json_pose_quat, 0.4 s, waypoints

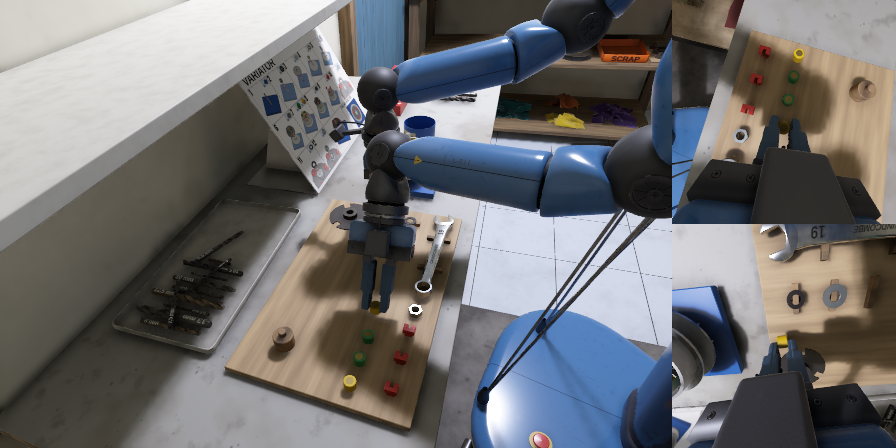R 498 86 51, 0 0 -100, -30 95 0, 13. L 383 326 43, -15 54 -83, 96 27 0, 17. Base. Camera 164 693 544, 47 -62 -62, -84 -54 -9
{"right": {"position": [0.498, 0.086, 0.051], "rotation": [0.001, 0.152, -0.988, 0.002], "gripper": 0.013}, "left": {"position": [0.383, 0.326, 0.043], "rotation": [0.235, -0.577, -0.762, -0.177], "gripper": 0.017}, "base": [0.000, 0.000, 0.000]}

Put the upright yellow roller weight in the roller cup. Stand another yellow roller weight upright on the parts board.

{"right": {"position": [0.497, 0.014, 0.101], "rotation": [0.009, 0.032, -0.999, 0.026], "gripper": 0.010}, "left": {"position": [0.423, 0.245, 0.053], "rotation": [0.072, -0.602, -0.794, -0.054], "gripper": 0.014}}
